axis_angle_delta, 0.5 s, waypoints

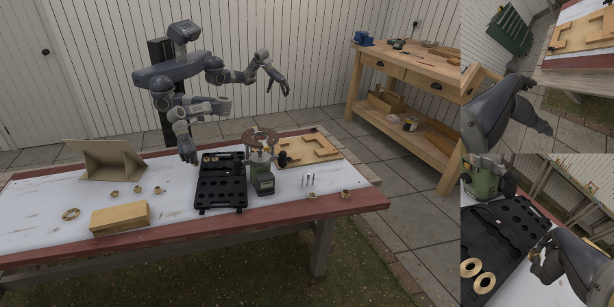R 406 -371 66, 12 4 -99, 80 -60 7, 0, tips 18 35 105, 19 56 107, 7 45 63, -10 43 56, -22 42 51. L 438 344 164, 0 0 -100, -100 0 0, 96, tips 15 12 123, 21 -106 124, 4 -106 125, -13 -107 122, -28 -104 102. Base. Camera 1156 -1069 774, -51 66 -55, 81 58 -6

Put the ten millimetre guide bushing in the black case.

right position: 6.0 13.4 -0.2; rotation: 0.39 -0.25 0.89 11.4; thumb: 0.1 0.7 -0.3; index: 0.1 -0.9 -0.5; middle: 0.0 0.0 0.0; ring: 0.0 -0.1 0.0; little: 0.0 0.0 0.0
left position: 0.0 0.0 0.0; rotation: -0.96 -0.30 -0.02 0.1
base: 0.0 0.0 0.0
